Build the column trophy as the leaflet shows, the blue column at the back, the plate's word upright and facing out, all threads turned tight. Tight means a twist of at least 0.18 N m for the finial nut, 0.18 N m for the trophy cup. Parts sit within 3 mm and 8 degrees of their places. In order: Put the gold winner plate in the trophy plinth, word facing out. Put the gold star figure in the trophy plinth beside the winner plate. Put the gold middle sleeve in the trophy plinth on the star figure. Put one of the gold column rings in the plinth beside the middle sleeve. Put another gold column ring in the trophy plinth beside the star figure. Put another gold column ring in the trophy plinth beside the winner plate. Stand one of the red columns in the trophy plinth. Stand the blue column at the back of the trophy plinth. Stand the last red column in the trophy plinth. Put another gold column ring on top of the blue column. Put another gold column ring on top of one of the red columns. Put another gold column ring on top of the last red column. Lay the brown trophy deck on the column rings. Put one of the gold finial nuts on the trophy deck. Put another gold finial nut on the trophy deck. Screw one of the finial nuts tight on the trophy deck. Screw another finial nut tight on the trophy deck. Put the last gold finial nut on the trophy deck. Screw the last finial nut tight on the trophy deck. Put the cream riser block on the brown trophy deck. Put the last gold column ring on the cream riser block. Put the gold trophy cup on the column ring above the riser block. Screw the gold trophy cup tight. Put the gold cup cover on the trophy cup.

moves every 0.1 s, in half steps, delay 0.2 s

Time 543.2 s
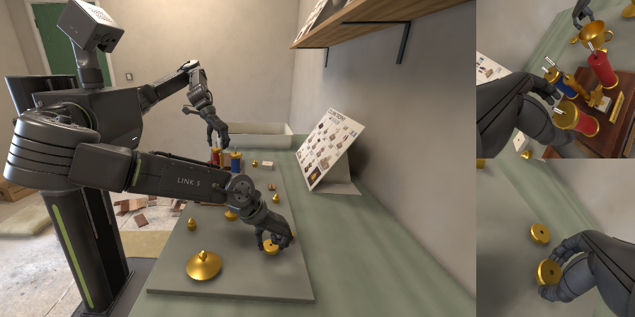C522 R516597360500600500598500519036t513513605i520561606m505561605r492533551l483533547e429526326 L476565453497600498416498554046t513491605i520432605m505433605r492466555l482467550e439501537

R433396589r500500498l500500498 L522500600493462521500t500496500e452526559
R429398596 L519512607492458523500t500499500e450534560
R426404601 L513526606489458522500t500495499i499503499m500503499r500500499l500500499e450546560
R424410606 L506536604489456522500t500498500i499500500m500500499r500500501e451564561
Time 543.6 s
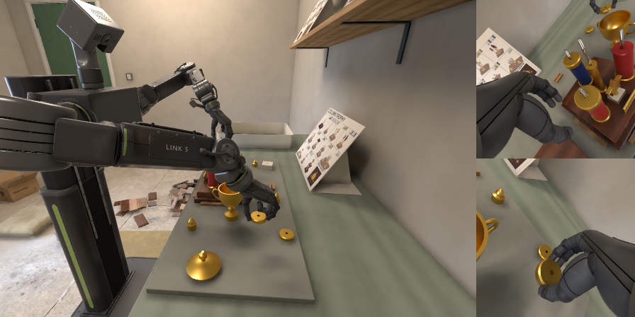C522 R508584370501600499598499519036t513513605i520561606m505561605r492533549l482533545e426519325 L479563464489599494409493541038t513487605i520436605m505436605r492466555l482467550e434503544

R421416611r500501499l500501499 L499546600489456520500i500499500m500499500r500500501
R419424614 L492554598489456520500
R421430618 L487560597486456518500
R420436622 L483560596486456518500l500500501e434574545
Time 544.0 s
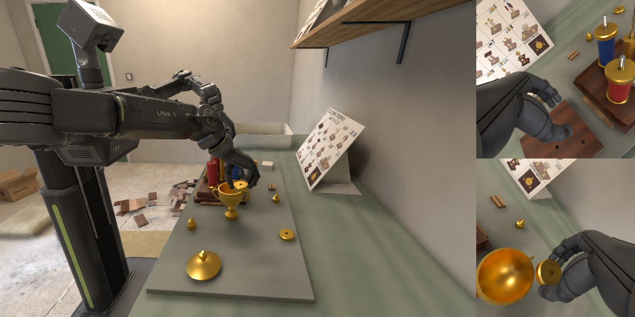C522 R497570386501600499598499519036t513513605i520561606m505561605r492534548l482534544e424512325 L480569479480597484403484520036t513485605i520436605m505437605r492467556l482467550e426511554

R420442624r499501499l500501499e536442561 L483558596484454517500e428570541
R421448626e538438570 L484556598484454517500
R425458620e540442576 L487552601483452515500
R433470610e538450577 L489546603483454515500r500500499
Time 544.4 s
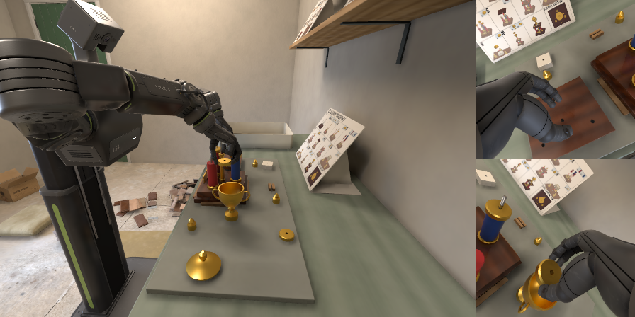C522 R485560404501600499598499519036t513513605i520561606m505561605r492535547l482534543e428504331 L478578494476593471403475499036t513485605i520436605m505436605r492466556l482467550e415522561

R449484585 L491540602483454513500
R466494555 L492534598483456513500
R479500529 L494526583486464508500
L494518562490472507500
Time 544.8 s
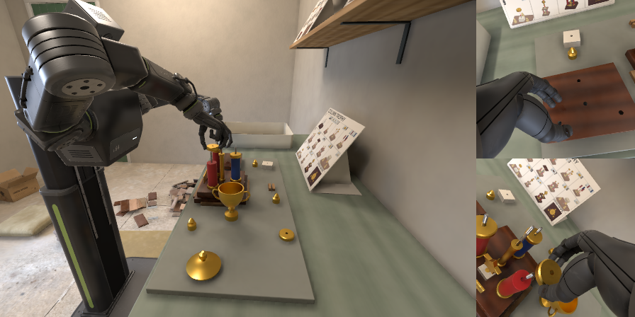C522 R476556421501600499598499519036t513513605i520561606m505561605r491535547l482535543e433496343 L476585509478587456408466478036t513485605i520436605m505436605r492466555l482467550e403531566

L496510537
hold
hold
L498500501500498500500
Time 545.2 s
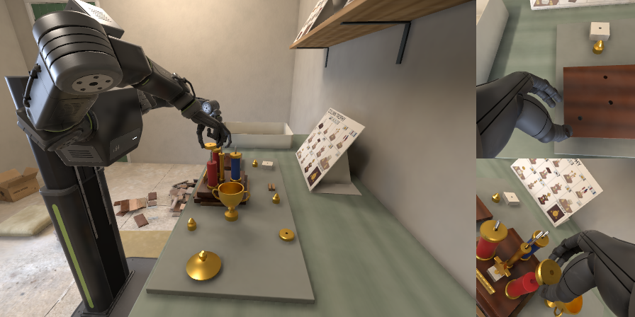C522 R474556423500600499598500519036t513513605i520561606m505561605r491535547l482535543e435495346 L476588519482584448414461467036t513485605i520436605m505436605r492467555l482467550e396535567

hold
L499498498
hold
hold
hold
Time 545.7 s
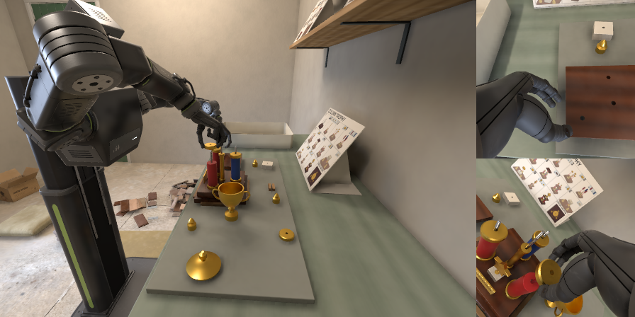C522 R474556423500600499598500519036t513513605i520561606m505561605r491535547l482535543e435495346 L476588519482584448414461466036t513485605i520436605m505436605r492467555l482467550e395535567

R499500496 L498498499
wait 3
R499506496
R498512494502500501500
R498516494
R499514496
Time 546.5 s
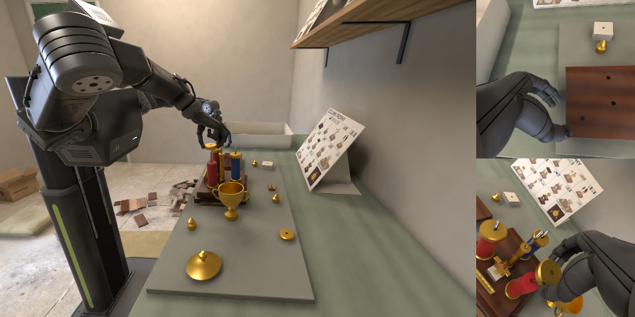C522 R474556423500600499598500519036t513513605i520561606m505561605r491535547l482535543e435495346 L476588519482584448414461466036t513485605i520436605m505436605r492467555l482467550e395535567

R499514496
R498512499
R498512499
R498510499
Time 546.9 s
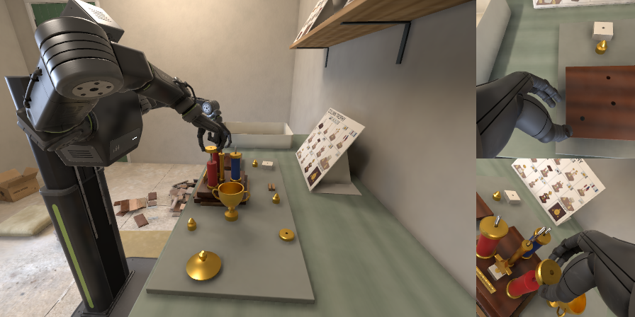C522 R474559423500600500598500519036t513513605i520561606m505561605r491535547l482535543e435496345 L476588519482584448414461466036t513485605i520436605m505436605r492467555l482467550e395535567

R498508499
hold
hold
hold
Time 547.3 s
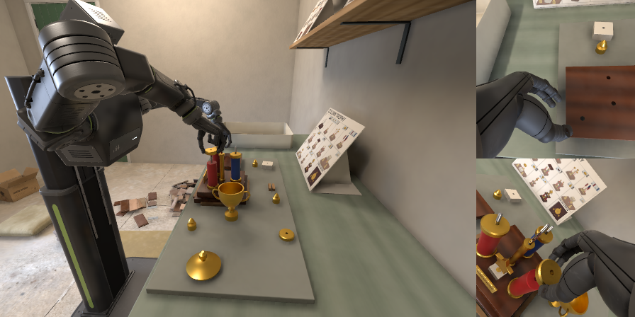C522 R474561423500600500598500519036t513513605i520561606m505561605r491535547l482535543e436497345 L476588519482584448414461466036t513485605i520436605m505436605r492467555l482467550e395535567

hold
R499504496
R499510496
R499514496
R498516499
R498514499
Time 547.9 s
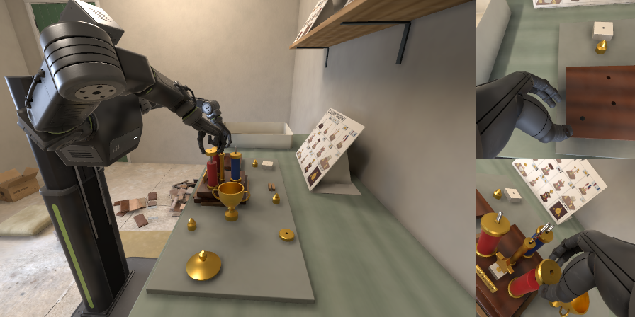C522 R474561423500600500598500519036t513513605i520561606m505561605r491535547l482535543e436498345 L476588519482584448414461466036t513485605i520436605m505436605r492467555l482467550e395535567

R498516499
R498522499
R498530499e510510506
R498530499
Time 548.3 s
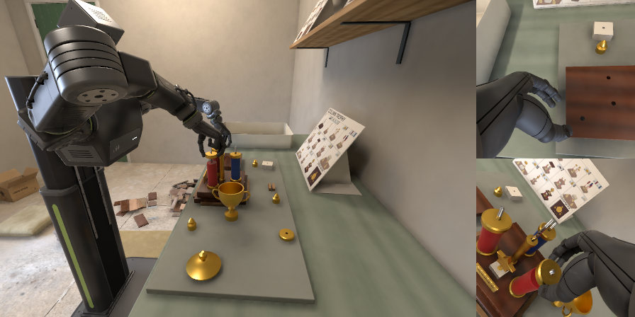C522 R474564423500600500598500519036t513513605i520561606m505561605r491535547l482535543e437499345 L476588519482584448414461466036t513485605i520436605m505436605r492467555l482467550e395535567

R498522499t502510499i499494499m500495499r500501500
R498512499t500503500i500498500m500498500
Rt500499500i500501500m500501500r500499500
R498500499500502500500i500501500m500502500r500499500
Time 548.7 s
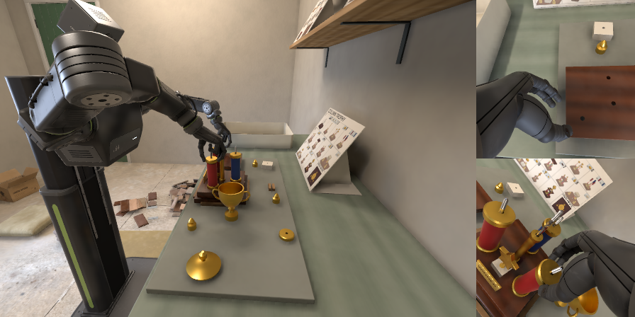C522 R474568423500600500598500519036t513513605i520561606m505561605r491535547l482535543e439501346 L476588519482584448414461466036t513485605i520436605m505436605r492467555l482467550e395535567

Rt500499500i500502500m500502500
Rt500498500i500503500m500503500
Rt500494500i500507500m500507500r500500501l500500501
Rt500494500i500509500m500509500r500500503l501498502
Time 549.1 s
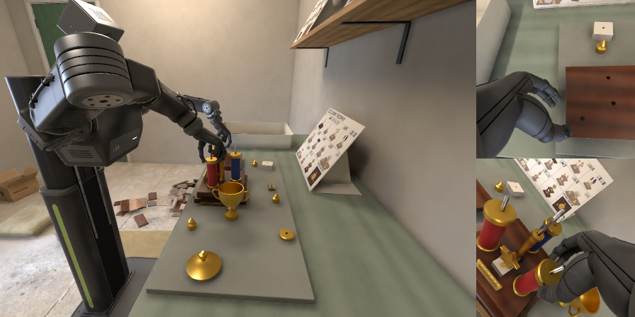C522 R474569423500600500598500519040t513511605i521563606m505563605r491535547l482535543e439501346 L476588519482584448414461466036t513485605i520436605m505436605r492467555l482467550e395535567

R497500497t500497500r500501504l500499503
R497498497r500499505
R497488497i499500500r500500503l500501503
R498472499r500500503l501499504
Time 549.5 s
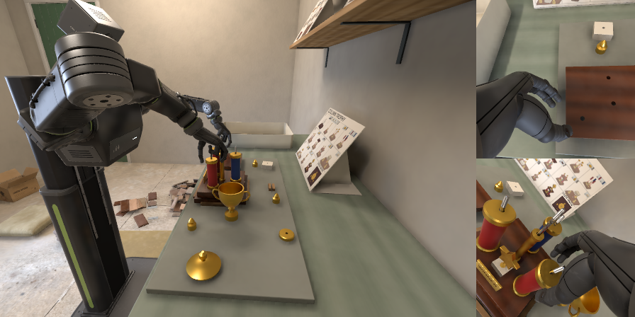C522 R474569423499600500598500518054t513506605i521572606m505572605r492535551l482534545e439501346 L476588519482584448414461466036t513485605i520436605m505436605r492467555l482467550e395535567

R496444501r500500502
R495418505t500502500m500497500r500499502
R494404516t500504500i500494500m500495500l500500501e475452509
R493400529t500504500i500492500m500495500r500500501e482448524
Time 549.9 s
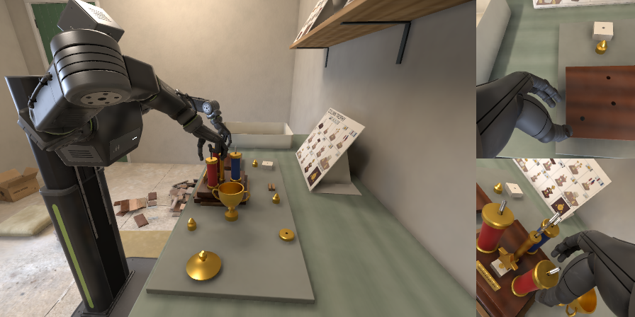C522 R474566423499600500598500518054t513506605i520572606m505572605r492534554l482533549e438499346 L476588519482584448414461466036t513485605i520436605m505436605r492467555l482467550e395535567

R493416548501504504500t500504500i500496500m500495500e495450543
R491436565502508506500t500504500i500496500m500496500e502446568
R492464589503514510500t500504500e513446598
R493486610506518513500t499500500e523458620
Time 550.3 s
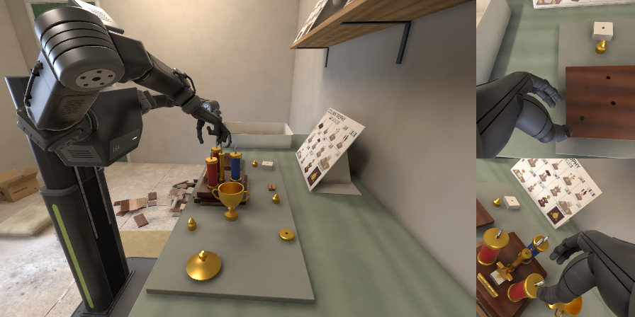C522 R474551426499600500598501518044t513510605i520566606m505567606r492534555l482533550e435492349 L476588519482584448414461466036t513485605i520436605m505436605r492467555l482467550e395535567

R495510624506522515500t500505499i500497499m500496499r500500499l500500499e535478634
R497528630506522515500t500502500i500500499m500499500r500499500l501500500e542502638
R498550627506522515500r500499500l500500501e544520635
R500568618508520512500r500500501l500500501e542536628
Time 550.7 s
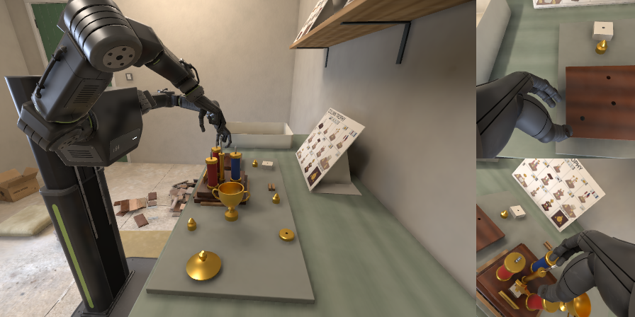C522 R473547442493600502599507510038t513513605i520563606m505563605r492534555l482533550e438485365 L476588519482584448414461466036t513485605i520436605m505436605r492467555l482467550e395535567

R501588601507516509500r500501500e545560608
R501606585e555592584
R501620564e560622560
R500630546e561644539
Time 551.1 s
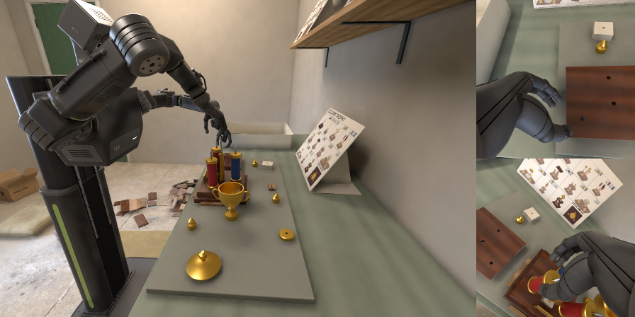C522 R473556461486599506599514499037t513515605i520563605m505563605r492534556l482533550e444489385 L476588519482584448414461466036t513485605i520436605m505436605r492467555l482467550e395535567

R498630530e551648525
R497622518e539642512
R496596509e525616508
R497570503e515584500
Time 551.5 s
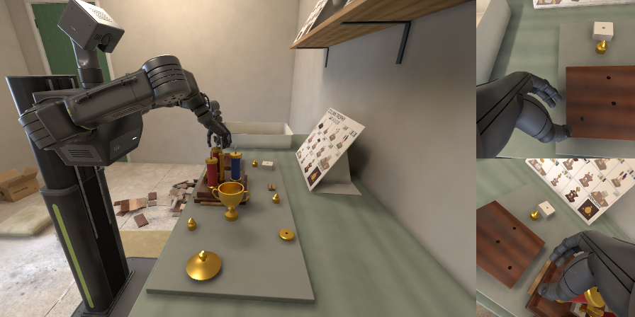C522 R473575470485599507599516497037t513515605i520563605m505563605r492534556l482533550e453508393 L476588519482584448414461466036t513485605i520436605m505436605r492467555l482467550e395535567

R498540499e508554498
Re503526497
hold
hold
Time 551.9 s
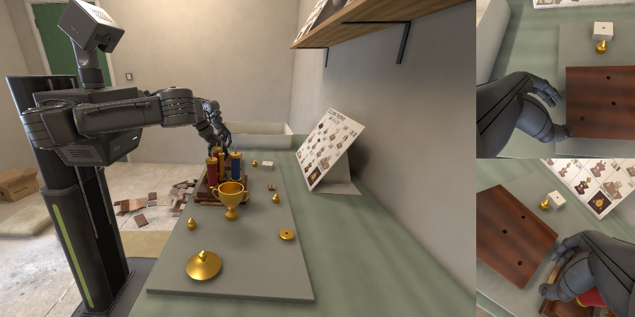C522 R473588471485599507599515497037t513515605i520563605m505563605r492534556l482533550e456523394 L476588519482584448414461466036t513485605i520436605m505436605r492467555l482467550e395535567

hold
hold
R499516496e502524499 L498516494
R498534494501500502500e503544497 L500532492
R498550494e503554497 L500548494500502500500
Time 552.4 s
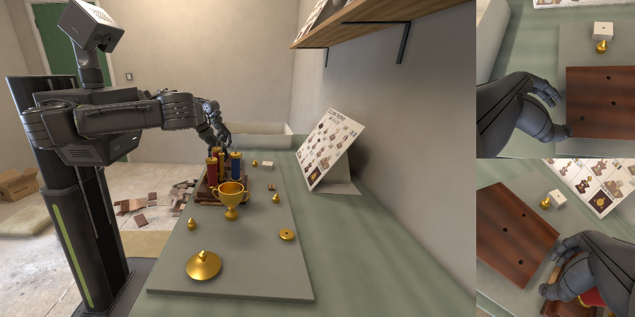C522 R473589471485599508599515497037t513515605i520563605m505563605r492534556l482533550e456524394 L476588519482584448414461466036t513485605i520436605m505436605r492467555l482467550e395535567

R498554494e502550499 L499552496e512498499
R497544497e501542502 L497542497e510498499
R498530499e499536504 L497530497
R498516501e499534502 L496514495
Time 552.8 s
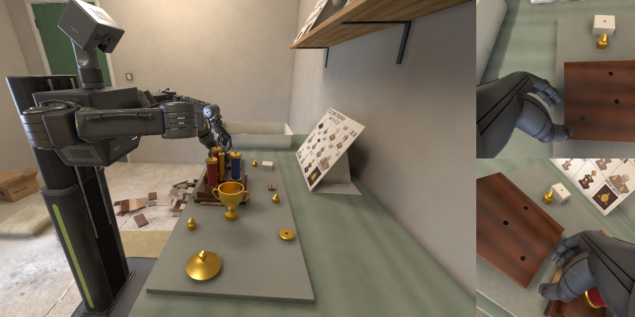C522 R473595471484598508599516497037t513515605i520563605m505563605r492534556l482533550e457531393 L477594519482583448414461467036t513485605i520436605m505436605r492467555l482467550e397535567

R499506504e499526502 L497506490
R500502506e498520509 L497502488
R498500509 L496500487
Li500501500
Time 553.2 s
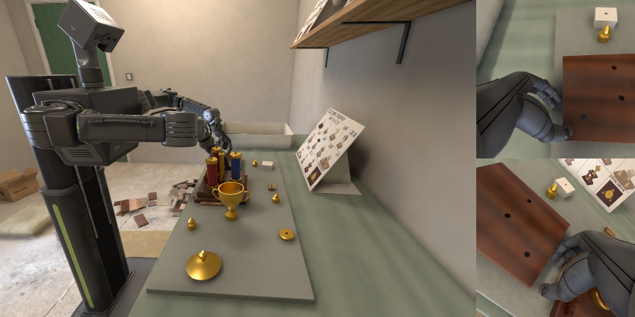C522 R473599471484598508599516497037t513515605i519563605m505563605r492534556l482533550e457536393 L476598518482583448414461467036t513485605i520436605m505436605r492467555l482467550e398534567

Ri502501501
R497498503500498500500i502501501
L498500492
Li502503501
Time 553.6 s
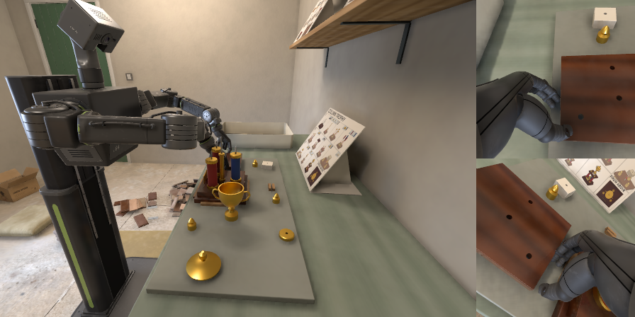C522 R473599472485599508599516497036t513515605i518563605m505563605r492534556l482533550e457537394 L476598517482584448414461466037t513485605i518435605m505436605r492467555l482467550e398534567

Ri503501500
hold
R497492503 L498494492
R497482503i503501500 L498484492i503503500
R497462503i504501500e502466506 L498464492
R497442503e501448504 L495442491i503506499e496500501
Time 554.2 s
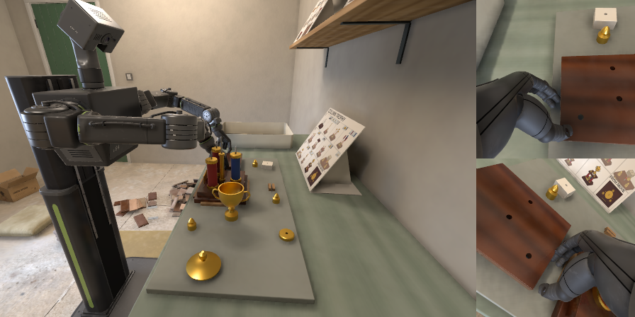C522 R473599472485599507599516497037t513515605i519563606m505563605r492534556l482533550e457537394 L476598517482584448414461466037t513485605i518434606m505436605r492467555l482467550e398534567

R497422503i504501500e499428502 L495420491498502499500e488498501
R496406501e496418501 L495406491t500495499i502503499m500502500l500500499
R498396501e492408500 L497396488t501488498i501506499m500505499r500500498l500500498
R498390499e488408495 L496390487t501482496i500510499m500508498
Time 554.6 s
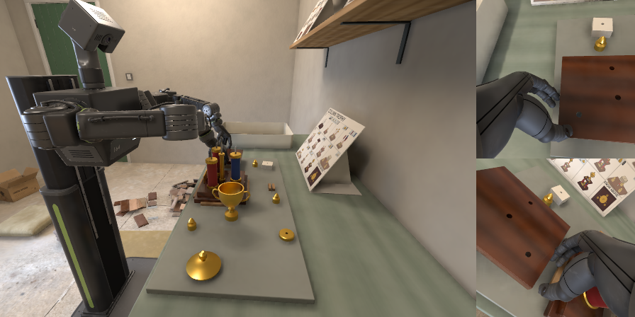C522 R473591472485599507599516496036t513515605i520563605m505563605r492534556l482533550e457531394 L476589517483584448414461466038t513485605i519431606m505436605r492467555l482467550e397535567

R498386492e484406494 L497386482t501485496i500512499m500507498r500500497l501500498
R497386488i503502500e480408487 L496384478t500496499i501511499m500502499l501500498
R497388480e474402480 L496386470t499505501i502509499m500498500r500500498
R496392470e466396474 L495392460t499509502i502507499m500496501r500500498l500500498
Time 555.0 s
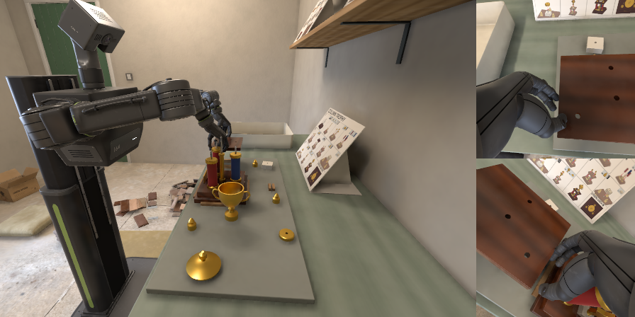C522 R474575471485599507599516496037t513515605i520563605m505563605r492534556l482533550e455517393 L477573516483584448414461466017t514468601i517432605m505444603r492467553l482467548e396534567

R496402457e459394466 L496402447t499509502i503506500m500496502r500500498l500500498
R495412445e453398457 L496414435t500507502i503505500m500496502r500499498
R495426431e447404444 L496426420t500505501m500497501r500499500l500499499
R498436418i502501500e443412435 L497438407t500504501i502506500l500500501
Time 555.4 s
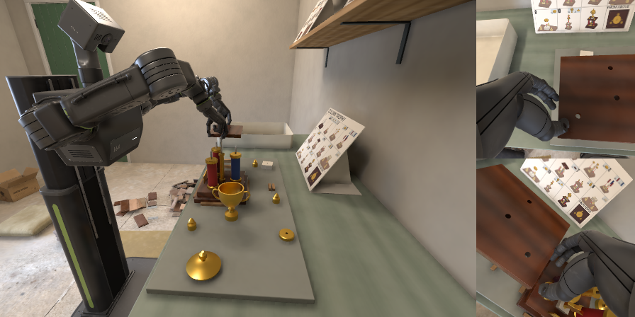C522 R474559466485599507599516496037t513515605i520564605m505563605r492534556l482533550e451502389 L476558511483584448414461466029t513477603i517431605m505440605r492467550l482467546e400530566

R497448405e444426424 L496448397i502506500r499499502e566454475
R497458399e451450414 L496458389t500504500i502507500m500498500r499500504l500500503
R498468395e460474407 L497468385i502509499l500500503
R497476391e464492402 L498476380i502510499r500500503e569440458
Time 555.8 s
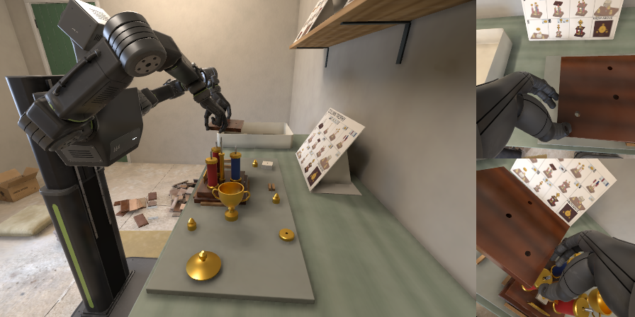C522 R474550453485599507599516497037t513515605i520564605m505563605r492534556l482533550e443488379 L477549499483584448414461466035t513482604i517430606m505438605r492466551l482467546e408522564

R499482390e466502399 L498482380i502511499e565426451
R498486388 L496486381i503511499l500500501e564424445
R497490391 L494490381i503512499e564428439
R498494395 L495494385i503512499
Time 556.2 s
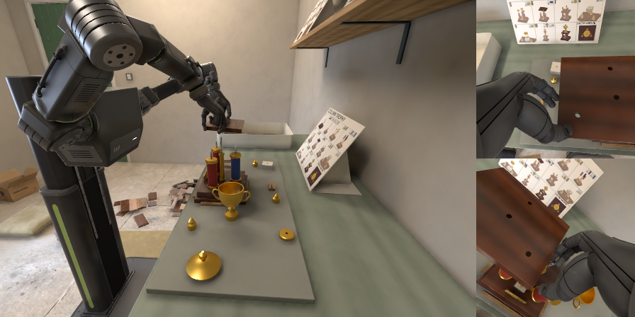C522 R474547436485599508599516496037t513515605i520564605m505563605r492534556l482533550e437485363 L477545482482584448414461466038t513484604i517431605m505436605r491466555l482467549e419514558

R497500405 L495500393i503512499
R496502418 L497502407i503512499
R496506439 L497504428i503512498l501501500
R497506459 L496504447i503512498r500501501
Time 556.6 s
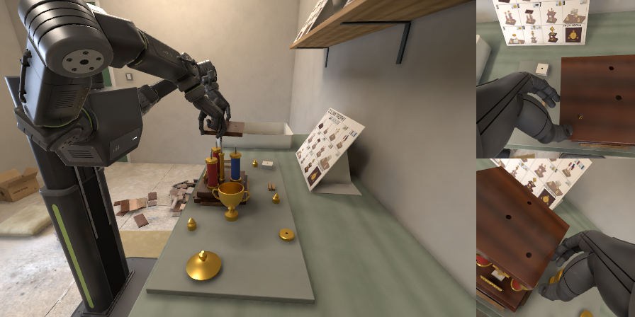C522 R474546420485599508599516496037t513515605i519564605m505563605r492534556l482533550e431487348 L477545466482584448415461466037t513485604i518434605m505436605r491466555l482467550e428504549

Ri504501500 Li503512498
hold
Lt499500500
hold
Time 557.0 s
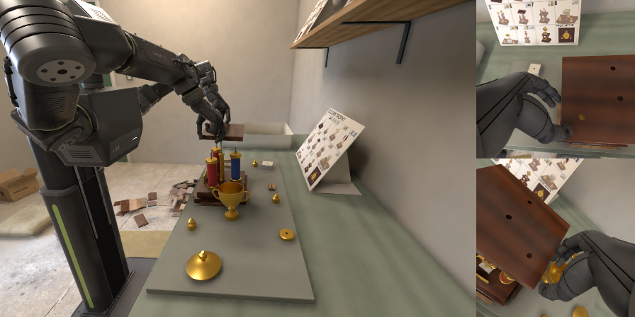C522 R474547413484598508599516496037t513515605i519564605m505563605r492534556l482533550e427490341 L477546459483584448415461466036t513485604i520436605m505436605r492467556l482468550e434501543

Lt499500501
Ri505501501 Li502512498
L495500491
R494504508499498496500i505500500 L496508493497504497500t499500500
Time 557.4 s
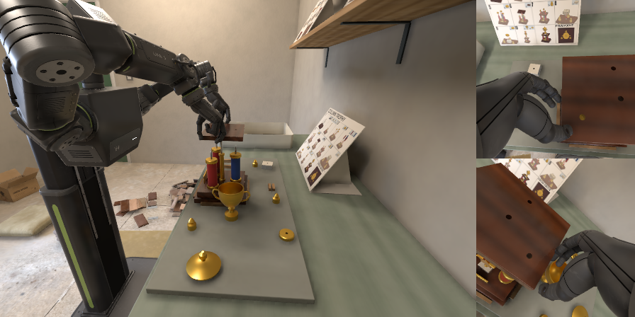C522 R474547412484599507599516496037t513515605i519564605m505563605r492534556l482533550e427491340 L477546459483584448415461466036t513485605i520436605m505436605r492467556l482468550e434501543

R493512510498498494500 L495516495496506495500
R493516512i506500500 L495518495i502510498
R495516512 L496516493
R496514509 L495512491497504497500t500499499i502510499
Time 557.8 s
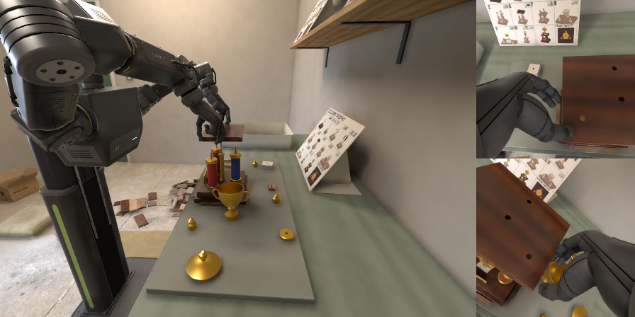C522 R474548412486599507599514495036t513515605i519563605m505563605r492534556l482533550e427490341 L477547459483584448414462466036t512486605i520437605m505436605r492467556l482468550e434501543

R496512507i505501500 L495512489i502509499
R496512507 L495512489
R496510507i506502500 L495510491
R496508507 L495506491
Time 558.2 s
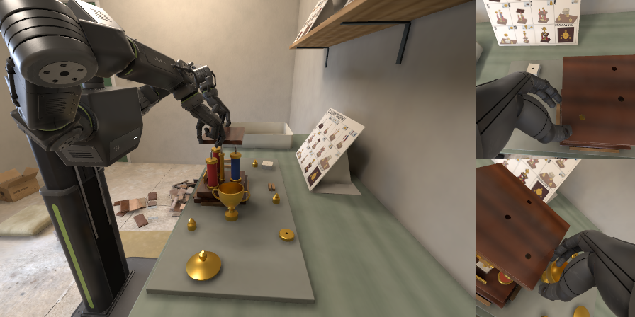C522 R474551413487599506599514495036t513515605i520562606m505563605r492534556l482533550e428491341 L477550459484584448413463466036t512485604i520436606m505436605r492467556l482468550e434503544

Ri506503500
L495500491
hold
hold
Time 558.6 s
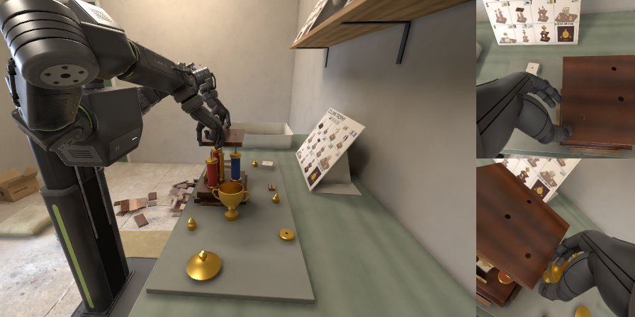C522 R474552412487599506599514495036t513515605i520563605m505563605r492534556l482533550e428492341 L477551459484584448413463466036t512485604i520436606m505436605r492467556l482468550e434503544

R498504509 L495504491i501511498
R498510509e506500507 L495510491498502499500e505498495
R498514509e506500507 L495514491
R498514509 L497514490
R498514507 L495512491
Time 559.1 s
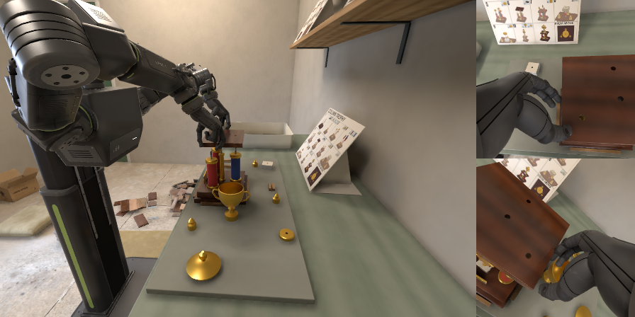C522 R474553413487599506599514495037t513515605i520564605m505563605r492534556l482533550e429492341 L477552459485584448413463466036t512485604i520437605m505436605r492467556l482468550e434504544

R498514507 L495512491i502510498
R496514507i505502499 L495514491
R496516507 L495516491
R496516507 L495516491
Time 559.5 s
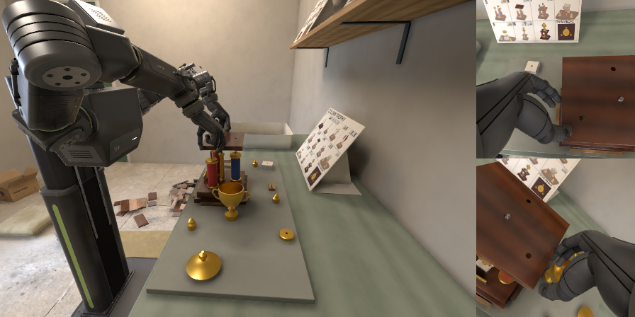C522 R474556413487599506599514495037t513515605i520564605m505563605r492534556l482533550e429492341 L477554459485584448414463466036t512485604i519437605m505436605r492467556l482468550e434504544

R496514507i504501500 L495514491i503510498
R498512507 L495512491t500500501
R496512507 L495512491
R496512507i504500501 L495512491
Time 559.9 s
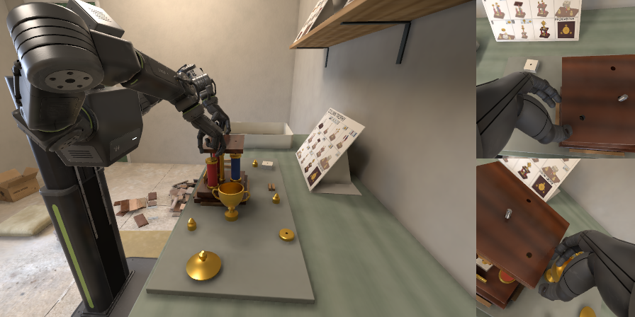C522 R474558413487599506599514495037t513515605i520565605m505563605r492534556l482533550e430493341 L477557459485584448414463466036t513485604i520437605m505436605r492467556l482468550e435505544

R496510507 L497510490
R496510507 L497508490i502509499
hold
Lt500500499
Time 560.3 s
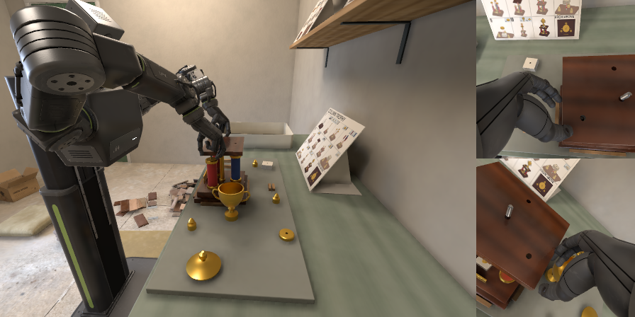C522 R474560412487599506599514495037t513515605i520564605m505563605r492534556l482533550e431494341 L477559459485584448414463466036t513485605i520437605m505436605r492467556l482468550e435506544

Li502509499
hold
R498498507502496499500
hold
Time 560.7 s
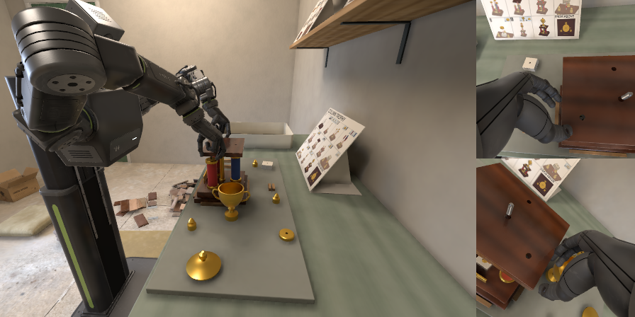C522 R474561413487599506599514495037t513515605i520563606m505563605r492534556l482533550e431494341 L477560459485584448414463466036t513485604i520436605m505436605r492467556l482468550e436506544

R498504507 L495502491
R496510507 L495508491499504498500
R496514507 L495512491
R496514507 L497514490
R498512507501496498500i505501500 L497512490i501510498
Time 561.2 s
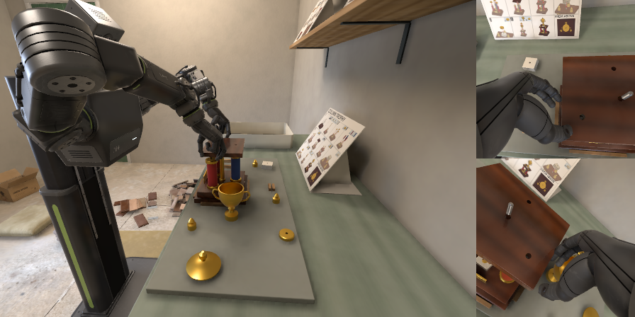C522 R474561412487599507599514495037t513515605i520563606m505563605r492534556l482533550e431495341 L477560459485584448414463466036t513485604i520436605m505436605r492467556l482468550e436506544

R496512507 L495512491
R496510507 L495510491
R496510507 L495510491
R498508507 L495508491
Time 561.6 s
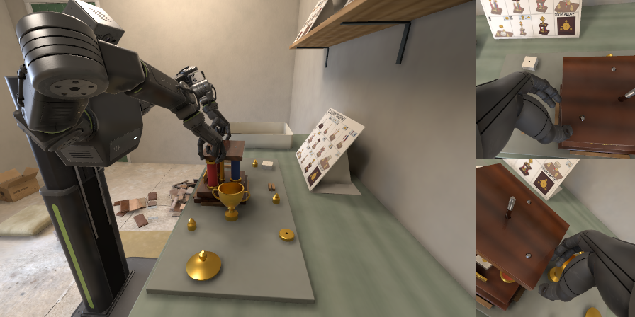C522 R474564413487599507599513495036t513515605i520563605m505563605r492534556l482533550e432496341 L478563459485584448413463466036t513485604i520437605m505436605r492467556l482468550e436507544

R498508507t500498500i505504500m500503500 L496508493t500503500i503506499m500497500
R497504503t500497500i505506500 L495504497
R495500497 L497500503i503506499
R495496491e492496492 L498496507i503505499
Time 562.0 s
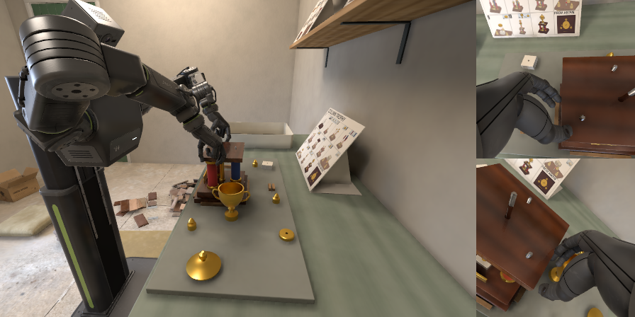C522 R474566413487599507599513495037t513514605i520563605m505564605r492534556l482533550e432497341 L477564459485584448413464466037t513486604i520436605m505435605r492467556l482468550e437508544

R496494487i504505500 L499494511
R497494488 L498494509i501503500
Ri502502499 Li500501500
Ri498499500 Li498495501
